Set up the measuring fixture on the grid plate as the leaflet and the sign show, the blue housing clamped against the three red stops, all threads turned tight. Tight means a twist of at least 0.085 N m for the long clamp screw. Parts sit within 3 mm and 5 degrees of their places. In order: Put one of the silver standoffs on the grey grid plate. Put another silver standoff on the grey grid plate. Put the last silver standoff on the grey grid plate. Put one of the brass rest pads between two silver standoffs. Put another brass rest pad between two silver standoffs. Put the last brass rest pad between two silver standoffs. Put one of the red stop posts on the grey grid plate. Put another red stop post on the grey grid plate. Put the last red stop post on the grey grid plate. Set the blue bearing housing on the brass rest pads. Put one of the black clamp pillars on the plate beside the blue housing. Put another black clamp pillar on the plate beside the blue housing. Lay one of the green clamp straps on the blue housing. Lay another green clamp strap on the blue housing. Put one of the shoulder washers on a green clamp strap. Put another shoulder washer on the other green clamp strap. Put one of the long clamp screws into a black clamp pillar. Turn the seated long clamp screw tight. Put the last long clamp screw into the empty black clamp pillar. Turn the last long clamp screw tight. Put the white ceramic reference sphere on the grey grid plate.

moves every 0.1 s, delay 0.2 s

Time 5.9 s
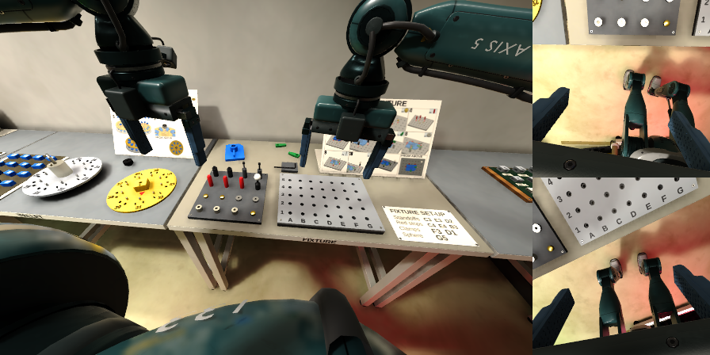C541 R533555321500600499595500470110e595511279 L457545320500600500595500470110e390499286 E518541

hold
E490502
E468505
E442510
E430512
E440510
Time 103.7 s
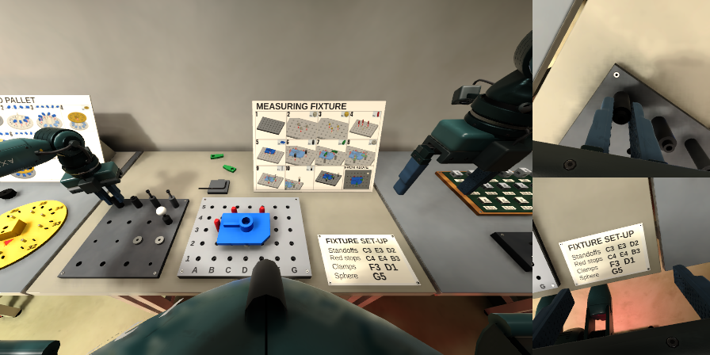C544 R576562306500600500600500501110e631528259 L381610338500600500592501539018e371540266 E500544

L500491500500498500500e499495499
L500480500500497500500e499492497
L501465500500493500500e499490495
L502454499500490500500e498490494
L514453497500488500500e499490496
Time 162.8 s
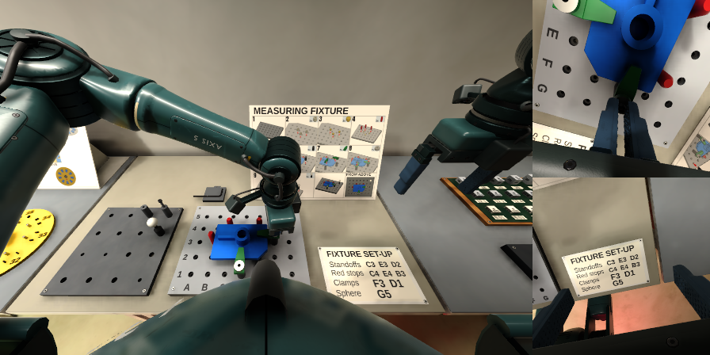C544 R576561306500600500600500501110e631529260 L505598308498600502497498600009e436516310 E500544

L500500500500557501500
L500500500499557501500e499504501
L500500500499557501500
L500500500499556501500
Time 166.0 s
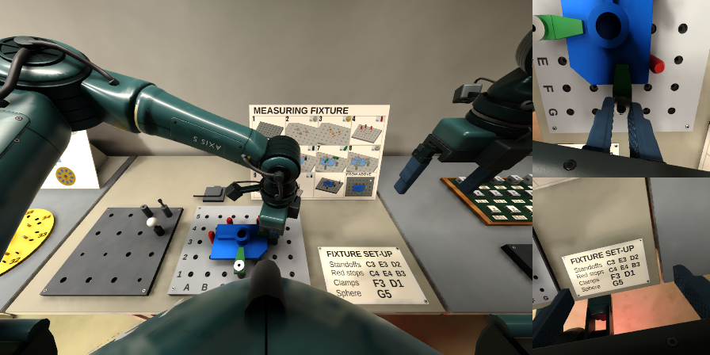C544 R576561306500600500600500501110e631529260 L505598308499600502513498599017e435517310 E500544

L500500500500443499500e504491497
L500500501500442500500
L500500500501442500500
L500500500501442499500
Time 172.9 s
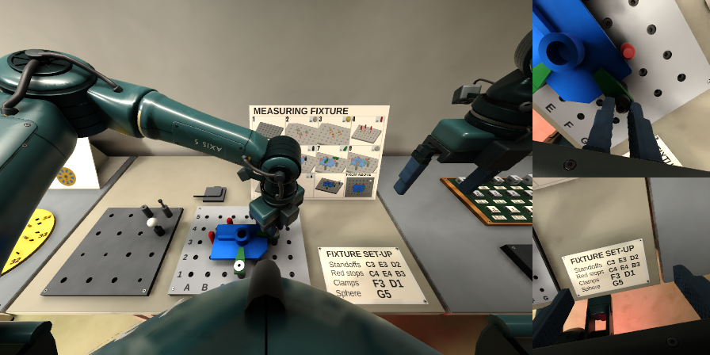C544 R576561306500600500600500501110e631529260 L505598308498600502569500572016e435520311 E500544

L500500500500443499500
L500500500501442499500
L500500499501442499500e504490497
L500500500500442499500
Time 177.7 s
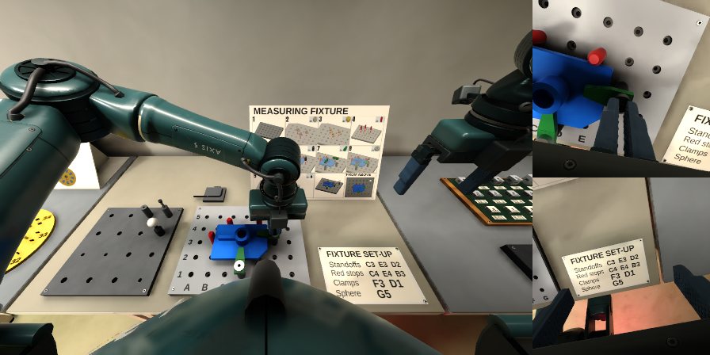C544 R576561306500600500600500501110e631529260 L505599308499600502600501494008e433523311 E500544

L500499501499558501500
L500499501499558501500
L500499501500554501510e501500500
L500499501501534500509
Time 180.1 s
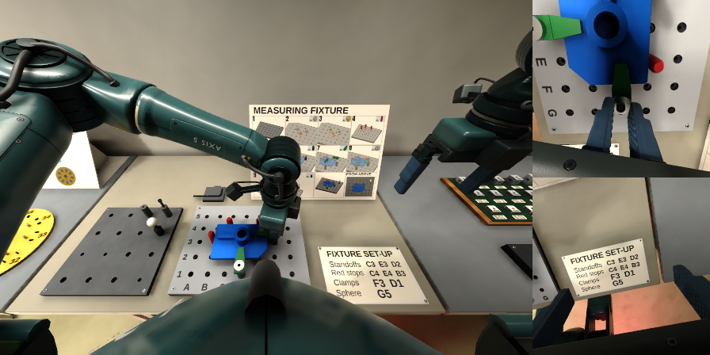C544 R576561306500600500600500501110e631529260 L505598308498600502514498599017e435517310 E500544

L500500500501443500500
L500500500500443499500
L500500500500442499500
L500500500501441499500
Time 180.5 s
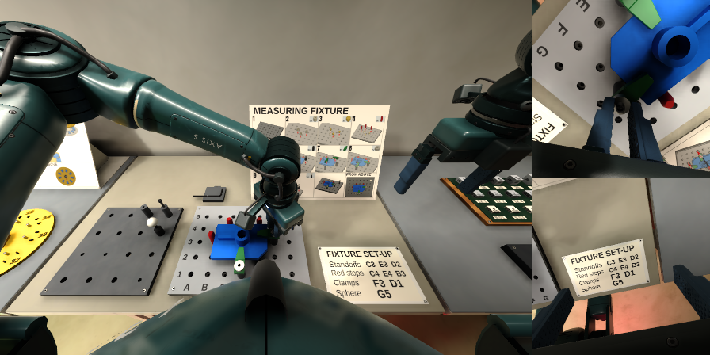C544 R576561306500600500600500501110e631529260 L505598308499600502435497576017e437514309 E500544

L500500500501442500500
L500500500500443500500e506488496
L500500500500443499500
L500500500501442499500
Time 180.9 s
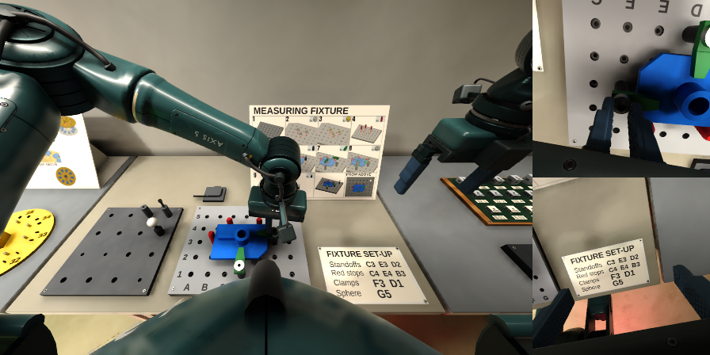C544 R576561306500600500600500501110e631529260 L505598308499600502400499502017e438511308 E500544

L500500499501442499500
L500500500501442500500
L500500500500446500500
L500500500500465500500
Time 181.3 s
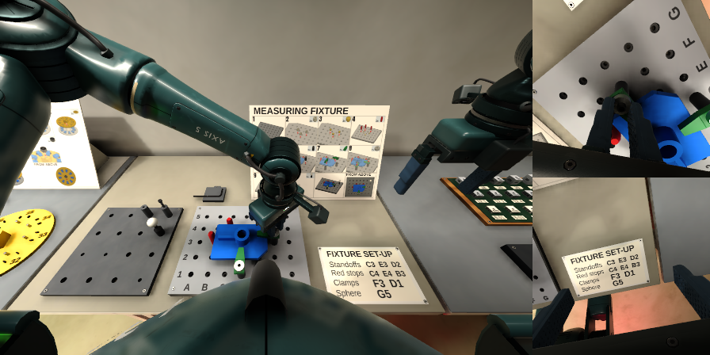C544 R576561306500600500600500501110e631529260 L505598308499600503440501420017e442504305 E500544

L500500500500487499500
hold
hold
L500500500500500501483
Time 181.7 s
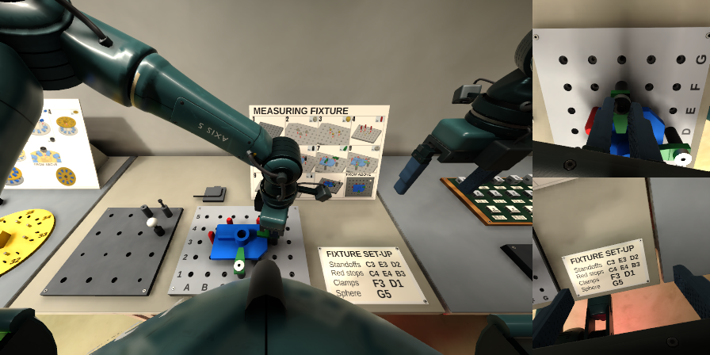C544 R576561306500600500600500501110e631529260 L505598308499600502477502403017e443502304 E500544

hold
hold
hold
L500500500500504499500
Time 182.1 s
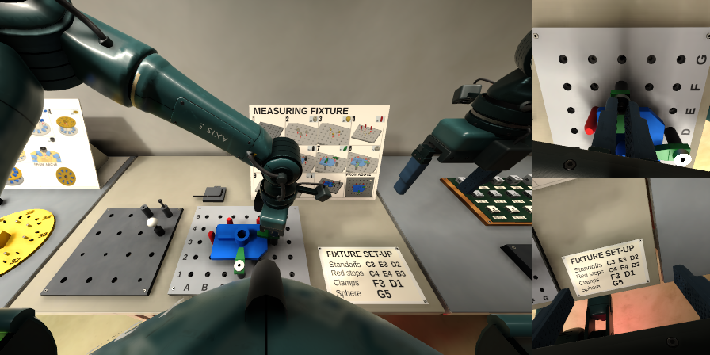C544 R576561306500600500600500501110e631529260 L505598308498600502478502403009e443502304 E500544

L500500500500524500500
L500500500499545500500
L500499500499556501500e493511505
L500499500500558501500
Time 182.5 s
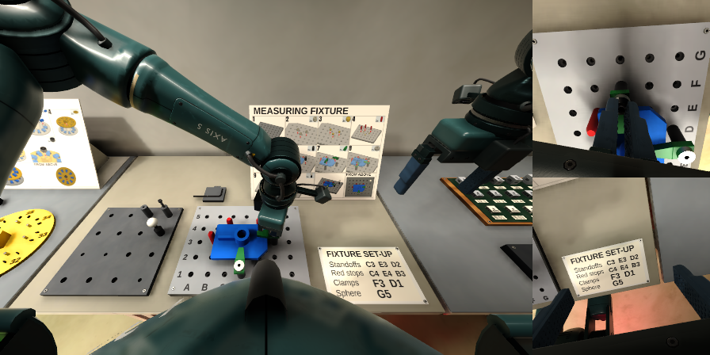C544 R576561306500600500600500501110e631529260 L505599308499600502465502407009e442503305 E500544

L500499500500558501500
L500499500499557500500
L500499500499557501500
L500499500499558501500e496508503
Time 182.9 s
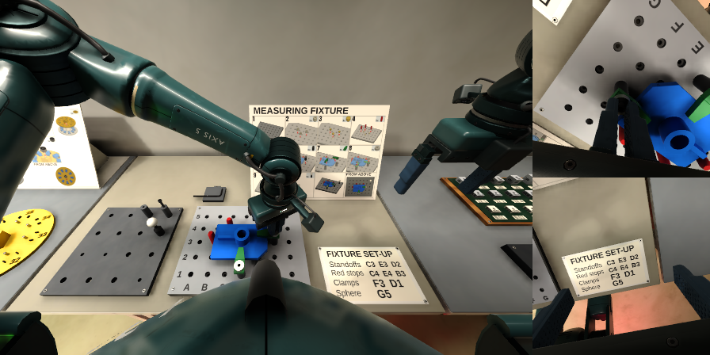C544 R576561306500600500600500501110e631529260 L505598308498600503407500463009e439508307 E500544

L500499500499558501500
L500499500500558500500
L500499500500558500500
L500499500499558501500
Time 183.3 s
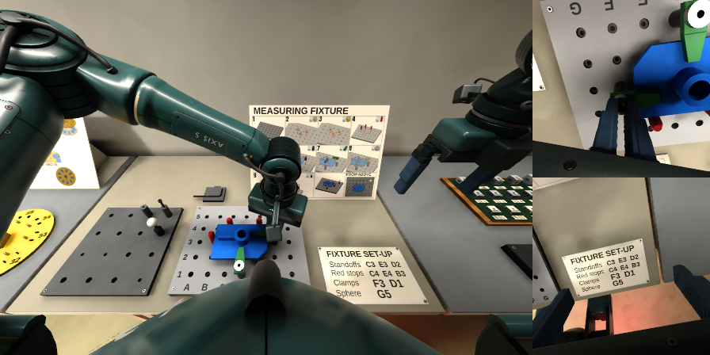C544 R576561306500600500600500501110e631529260 L505599308498600502410498544009e437513309 E500544

L500499500499558501500e498504501
L500499500500558501500
L500499501500558500500
L500499501499557501500
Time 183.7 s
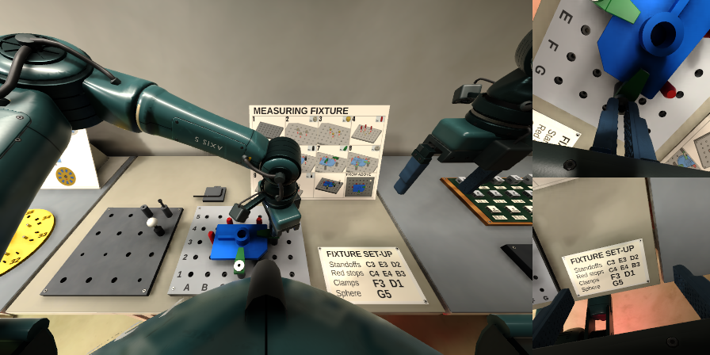C544 R576561306500600500600500501110e631529260 L505599308498600502474498596009e436517310 E500544

L500499501499558501500
L500499501500558501500e498504501
L500499501500558500500
L500499501500558501500
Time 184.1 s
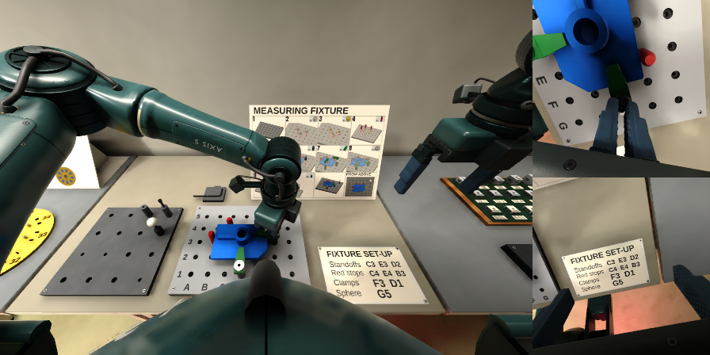C544 R576561306500600500600500501110e631529260 L505599308498600502563500578008e434520311 E500544

L500499501500557501500
L500499501499558501500e498504501
L500499501499558501500
L500499501500558501500
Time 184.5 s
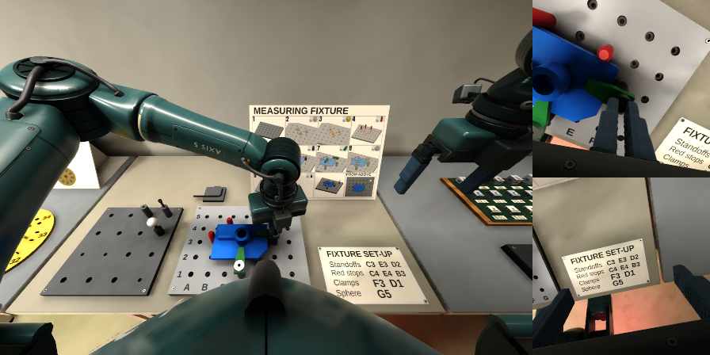C544 R576561306500600500600500501110e631529260 L505599308499600502599501515009e434522311 E500544

L500499501500558501500e500502500
L500499501500558501500
L500499501500558501500
L500499501500554501510
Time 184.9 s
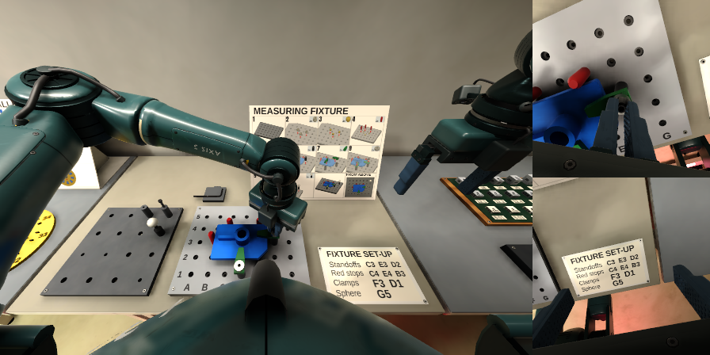C544 R576561306500600500600500501110e631529260 L505599308499600502577502436009e433524311 E500544

L500499501500534500508
L500500500500513500500
hold
L500500499500496500500
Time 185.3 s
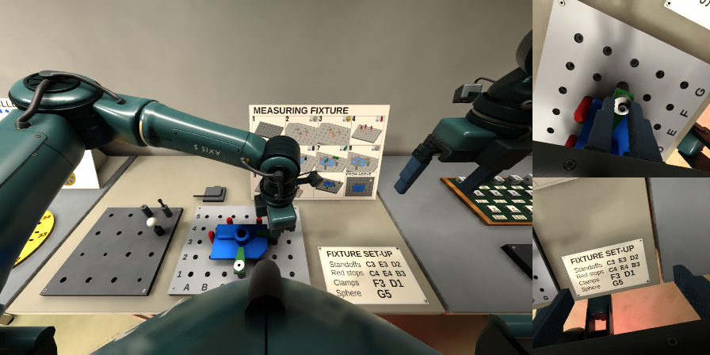C544 R576561306500600500600500501110e631529260 L505598309499600502516502401017e432526312 E500544

L500500500500476500500e503493499
L500500500501455500500
L501500500501445499500
L500500499500443499500
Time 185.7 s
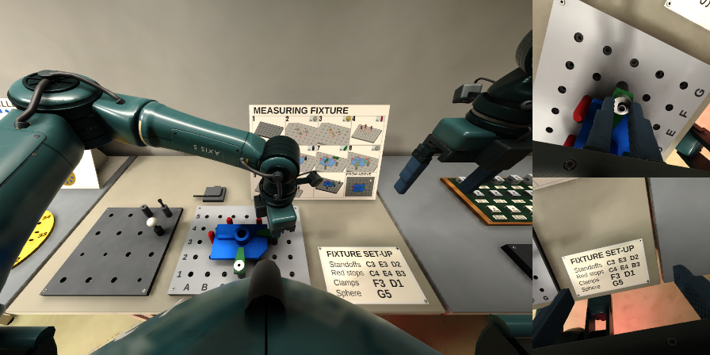C544 R576561306500600500600500501110e631529260 L505598308499600502528502404017e433525311 E500544

L499500500500442499500
L500500500501442499500
L500500500501442499500
L500500500500442499500e502493499
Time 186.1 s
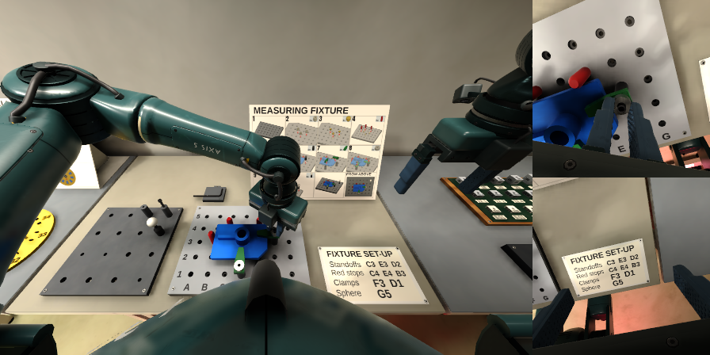C544 R576561306500600500600500501110e631529260 L505598308499600502589502454017e433523311 E500544

L500500500500442499500
L500500500500442499500
L500500500500443499500
L500500500501442499500
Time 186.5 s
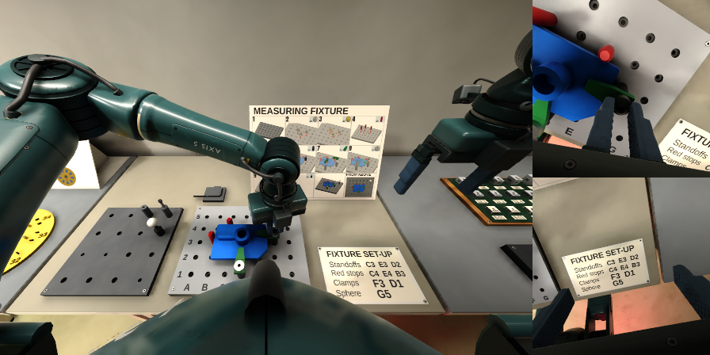C544 R576561306500600500600500501110e631529260 L505599308499600502593500537017e434521311 E500544

L500500500501442500500e504491498
L500500500500442500500
L500500500500443499500
L500500500501443499500
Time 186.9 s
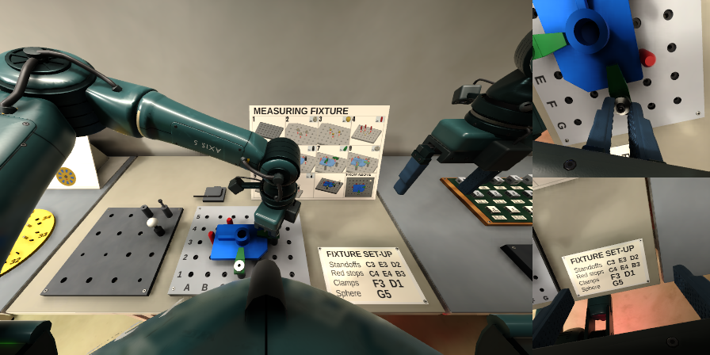C544 R576561306500600500600500501110e631529260 L505599308499600502535498594017e435519310 E500544

L500500500501442499500
L500500500501442499500e504490497
L500500500500442499500
L500500500500442499500
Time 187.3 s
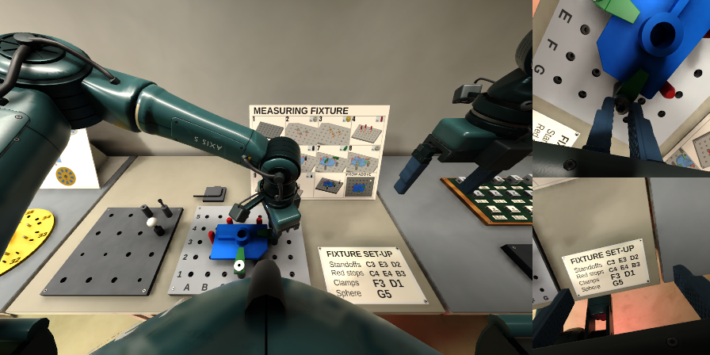C544 R576561306500600500600500501110e631529260 L505599308499600502453497588017e436516310 E500544

L500500500501442500500
L500500500501442500500
L500500500500442499500
L499500500500442499500e505488496
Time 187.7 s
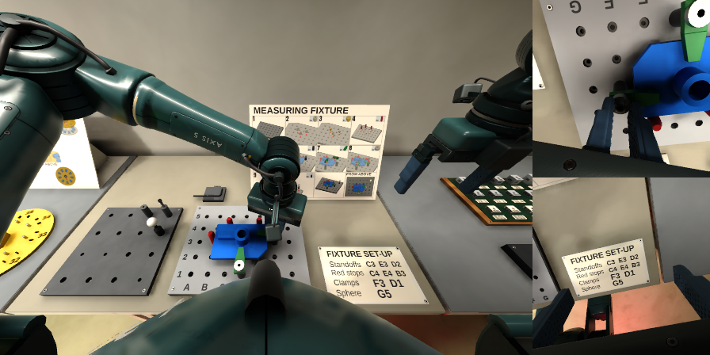C544 R576561306500600500600500501110e631529260 L505598308499600502403498524017e437512308 E500544

L500500500501443499500
L500500500501443500500
L500500500500442500500
L500500500500446499500
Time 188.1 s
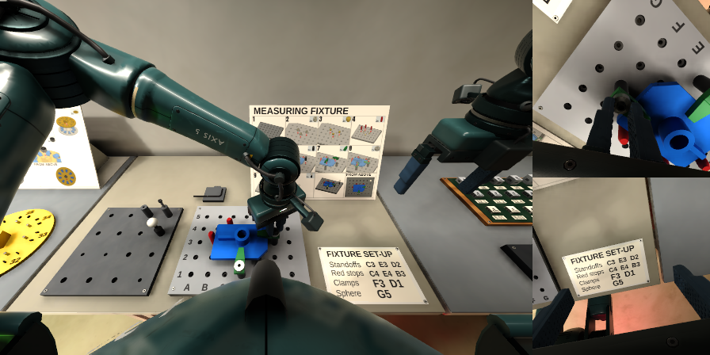C544 R576561306500600500600500501110e631529260 L505599309499600502418500443017e440508307 E500544

L500500500501465499500
L500500499500487500500
L500500500
hold
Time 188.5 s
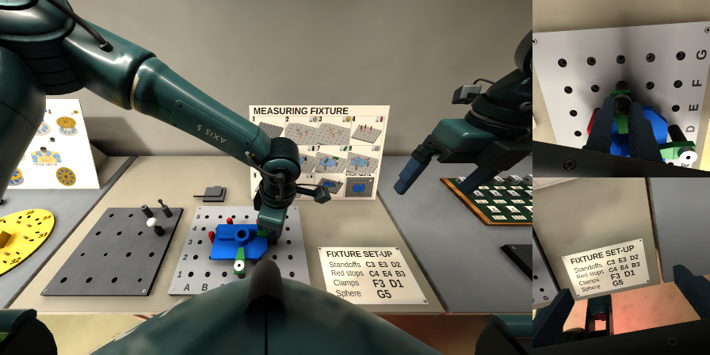C544 R576561306500600500600500501110e631529260 L505599309499600502475502403017e442504305 E500544

L500500500500501500483
hold
L500500500
hold
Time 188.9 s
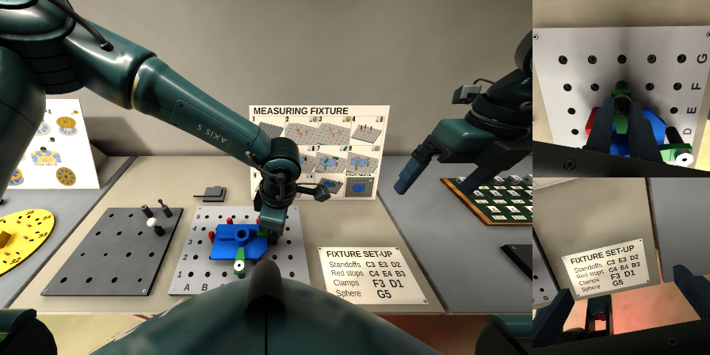C544 R576561306500600500600500501110e631529260 L505599309499600502476502403015e442504305 E500544

L500500501500504500500
L500500501500524500500
L500500501500546500500
L500500501500557501500
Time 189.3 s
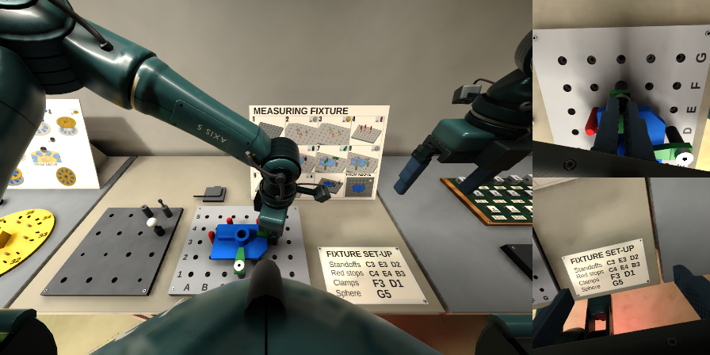C544 R576561306500600500600500501110e631529260 L505599308499600502474502403008e442504305 E500544

L500500501500559501500
L500500500499559501500e495510504
L500500500499559501500
L500500500499560501500
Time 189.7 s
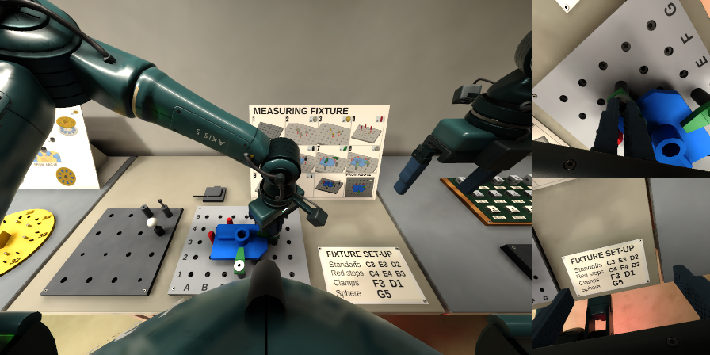C544 R576561306500600500600500501110e631529260 L505599308499600502415500447008e439509307 E500544

L500500500500559501500
L499500500500559500500e496508502
L499500500499560501500
L499500501499560501500
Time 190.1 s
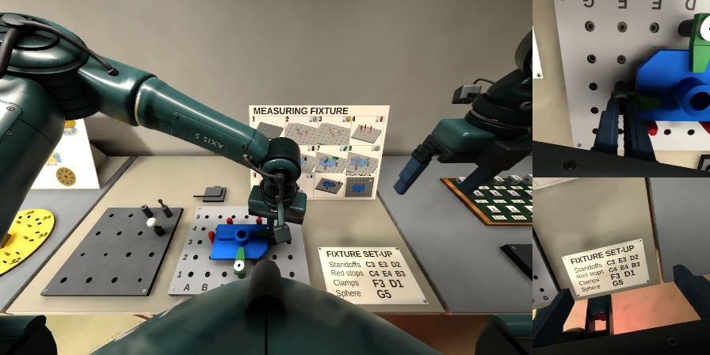C544 R576561306500600500600500501110e631529260 L505599308499600503408498540008e437514309 E500544

L499500501499560501500
L499500501500559501500e497507502
L499500501500559501500
L499500501500559501500
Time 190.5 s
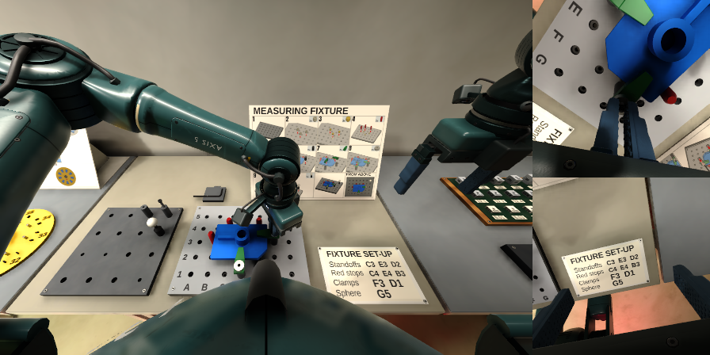C544 R576561306500600500600500501110e631529260 L505599308499600502462498592008e435517310 E500544

L499500501500560501500e497505501
L499500501500560501500
L499500502500559501500
L499500502500560501500
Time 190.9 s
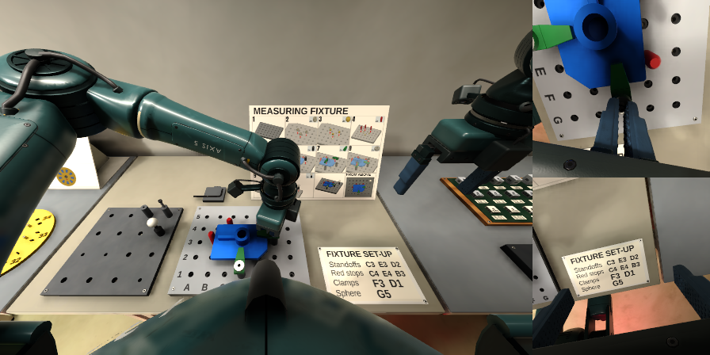C544 R576561306500600500600500501110e631529260 L505599308499600502546499589008e434520311 E500544

L499500502500556501500e500501500
L499500502500535501500
L499500502500514501500
hold
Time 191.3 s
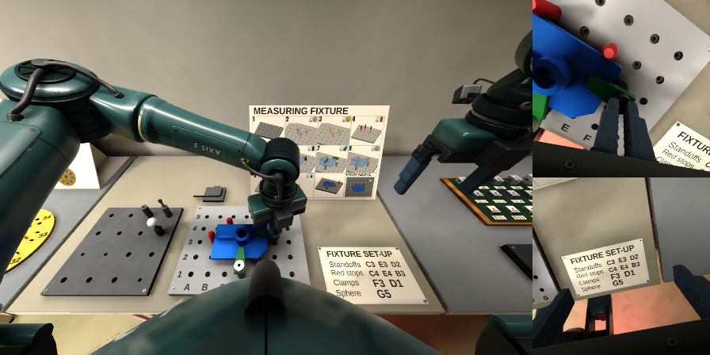C544 R576561306500600500600500501110e631529260 L505599308499600502597500525008e434522311 E500544

hold
L500500502501523500500
L500500502501542500500
L500500501500533501500
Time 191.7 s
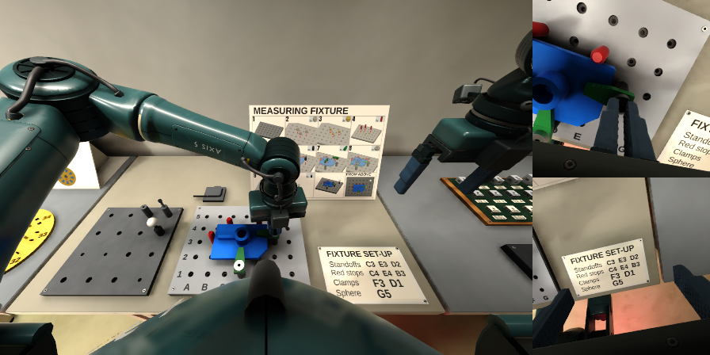C544 R576561306500600500600500501110e631529260 L505599308499600501599501513008e434522311 E500544

hold
hold
hold
L499500500500500500510
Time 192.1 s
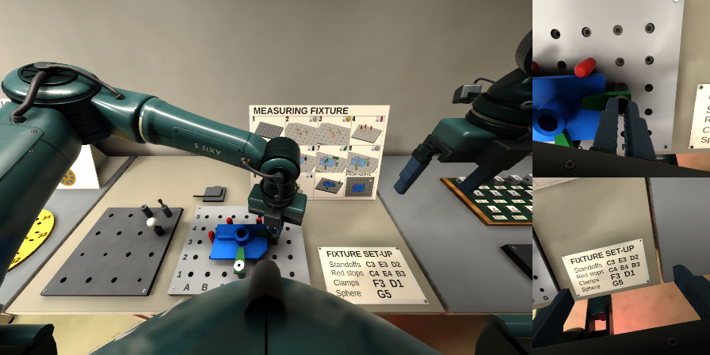C544 R576561306500600500600500501110e630529260 L505599309499600502596502472009e433523311 E500544

hold
hold
hold
L499495500500498500500
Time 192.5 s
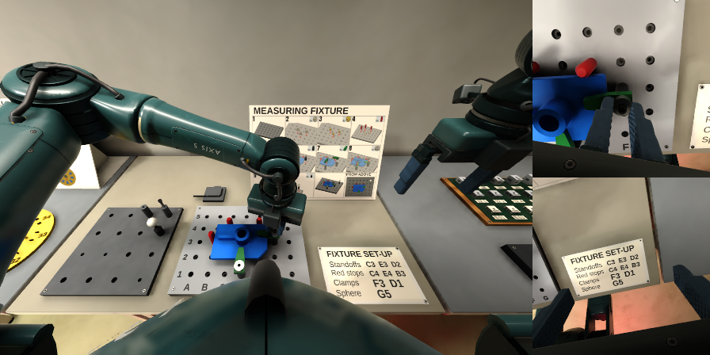C544 R576561306500600500600500501110e631529260 L505599309499600502596502472019e433523311 E500544

L497486501500495500500
L486480504500488500500
L469480508500478500500
L455484512500470500500
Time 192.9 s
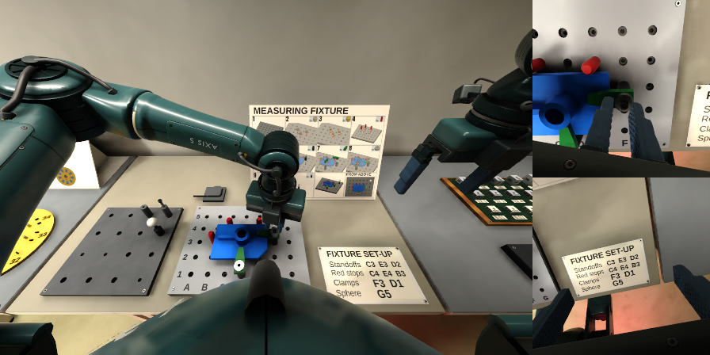C544 R576561306500600500600500501110e631529260 L504595309499600502597502477019e432522311 E500544

L449490514499467500500e451491482
L448495514499467500507
L448497514500468500500
L448499514500468500500
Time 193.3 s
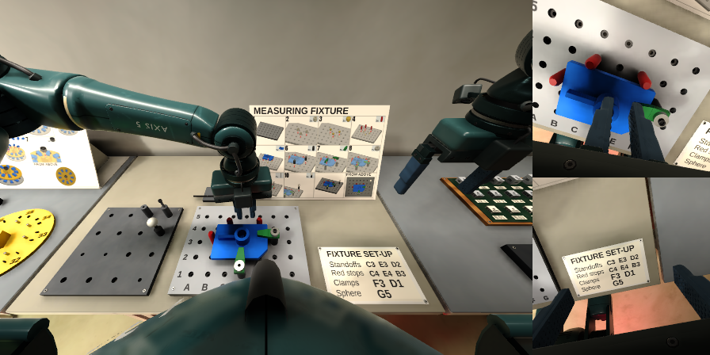C544 R576561306500600500600500501110e631529260 L485589314499600501598501520019e415518305 E500544

L447500515500467500500
L447500515500467500500e463503471
L448500515500468500500
L448501515500468500500
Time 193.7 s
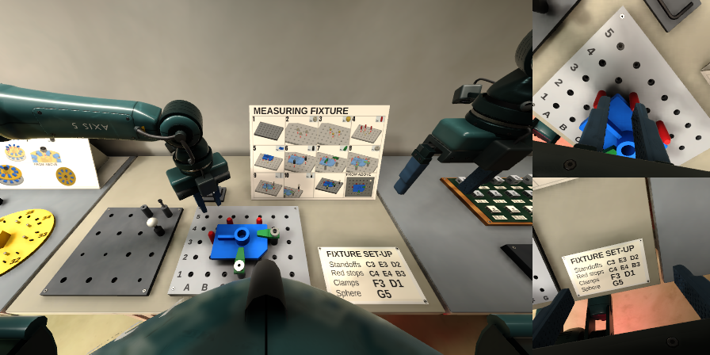C544 R576561306500600500600500501110e631529260 L459589320499600500573500568026e392519291 E500544

L448503515500468500500
L449505515500471501500
L452507513500479501500
L461509511500488500500e488505483
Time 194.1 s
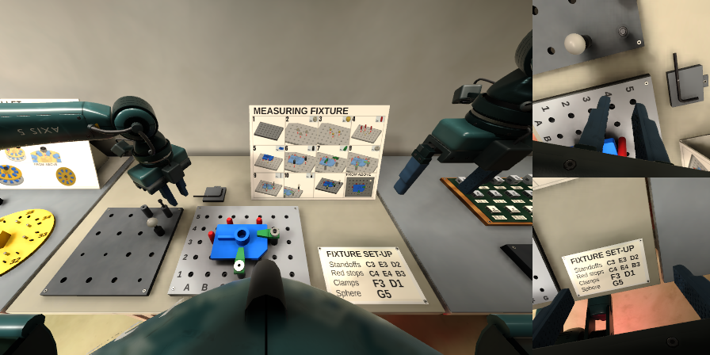C544 R576561306500600500600500501110e631529260 L440590326500600500540500592026e382522282 E500544

L472512508e492505489
L485510505
L494506501
hold
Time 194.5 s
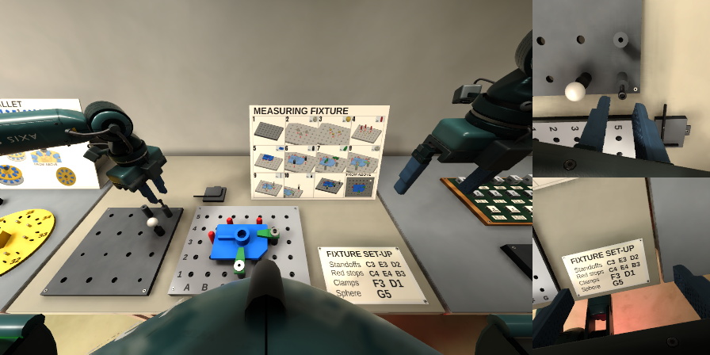C544 R576561306500600500600500501110e631529260 L425594330500600500525500597026e377525274 E500544

hold
hold
L500504501
L500507501
L500508500
